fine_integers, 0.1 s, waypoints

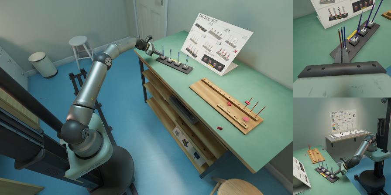R 758 380 57, 75 -35 -56, -42 -91 0, 2. Base. Camera 224 -435 697, 26 58 -77, 87 -49 -8
75793,37958,5721,25470,-5696,13532,198,0,0,0

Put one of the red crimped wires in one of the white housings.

75798,37967,6136,25434,-5694,13455,0,5,-64,1
